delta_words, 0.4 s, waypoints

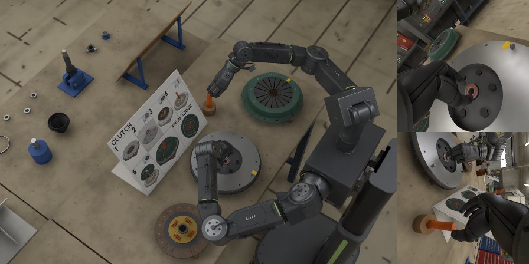R 45 1587 1198, -46 87 17, -35 0 -94, 40, tips 13 13 104, 18 66 105, 3 65 105, -10 66 102, -23 68 91. L 77 1683 930, 0 100 0, -65 0 -76, 15, tips 13 -20 105, 13 -58 106, 5 -37 62, -9 -34 56, -18 -33 50. Base. Camera 1752, -2 85 53, 100 2 0

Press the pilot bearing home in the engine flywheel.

R right 0 open 1t500500500i500500500m500500500r500500500l500500500 L down 11 close 12t501487497i501514496m500500500r500501500l501500499 B500500500
